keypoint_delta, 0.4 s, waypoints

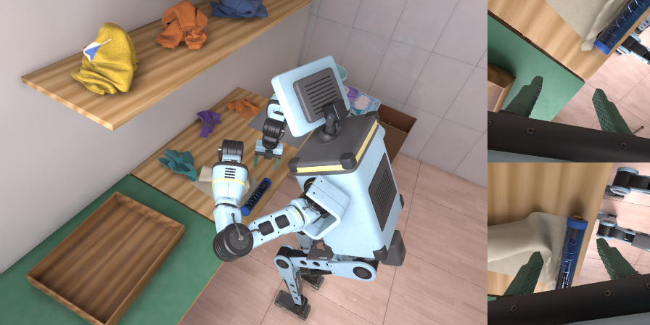R 199 1008 1030, 1 100 0, 99 0 -12, 77. L 39 957 823, 0 100 -1, 99 0 -12, 72. Base. Camera 1149, 7 69 72, 99 -10 0

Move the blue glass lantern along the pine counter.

R478539430520500529482500469 L491510481479499471520499526 B500500500
